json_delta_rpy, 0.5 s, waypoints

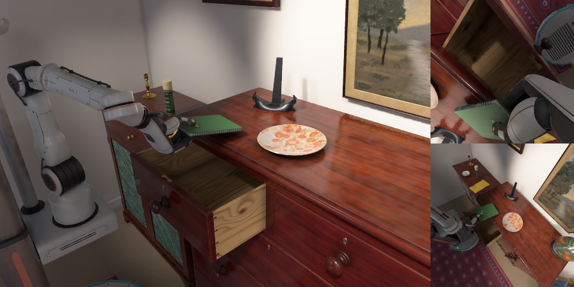R 423 -315 1273, 97 21 -9, -10 1 -100, 8, tips 22 50 176, 30 79 178, 6 79 177, -18 78 172, -39 77 154. Camera -141 -1214 1753, 53 72 -46, 79 -61 -6

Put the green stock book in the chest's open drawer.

{"arm": {"position": {"x": -100.6, "y": 18.6, "z": 43.9}, "rotation": {"roll": 0.3, "pitch": 23.4, "yaw": 0.4}, "grip": 0.00, "thumb": {"thumb_x": 1.5, "thumb_y": 24.7, "thumb_z": -9.0}, "index": {"index_x": -0.8, "index_y": -13.4, "index_z": -5.1}, "middle": {"middle_x": -0.4, "middle_y": -4.3, "middle_z": -2.2}, "ring": {"ring_x": 0.2, "ring_y": -0.8, "ring_z": -0.1}, "little": {"little_x": 0.0, "little_y": -0.2, "little_z": 0.2}}}
